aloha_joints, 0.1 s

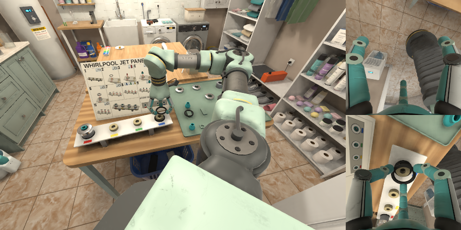R joints 88 84 -86 117 -126 112 49, 358 -454 114, 0 0 -100, -60 80 0, 47, tips 0 -31 146, 28 16 146, -28 16 146. L joints 111 25 -92 95 -110 117 -58, 483 88 261, 0 0 -100, 0 -100 0, 142, tips 0 82 147, 71 -41 147, -71 -41 147. Torso joints 380. Base. Head -59 45. Camera 67 -72 557, 36 -61 -71, -86 -51 0
[1.929, 0.430, -1.598, 1.661, -1.922, 2.044, -1.013, 1.00, 0.000, 0.082, 0.147, 0.071, -0.041, 0.147, -0.071, -0.041, 0.147, 1.533, 1.473, -1.500, 2.048, -2.205, 1.960, 0.857, 0.33, 0.000, -0.031, 0.146, 0.028, 0.016, 0.146, -0.028, 0.016, 0.146, 0.380, 0.000, 0.000, 0.000, -1.034, 0.785]

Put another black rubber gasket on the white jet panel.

[1.927, 0.431, -1.594, 1.663, -1.925, 2.046, -1.013, 1.00, 0.000, 0.082, 0.147, 0.071, -0.041, 0.147, -0.071, -0.041, 0.147, 1.556, 1.286, -1.545, 2.008, -2.198, 1.926, 1.022, 0.23, 0.000, -0.018, 0.142, 0.012, 0.007, 0.141, -0.013, 0.007, 0.140, 0.380, 0.000, 0.000, 0.000, -1.033, 0.785]
